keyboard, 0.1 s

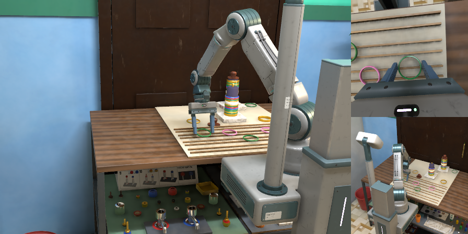R 136 555 1529, 9 95 -30, -97 1 -25, 65. Base. Camera 599, 1 31 95, 100 -3 0

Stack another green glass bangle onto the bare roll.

> d7 r18 w11 q3 l1 x8
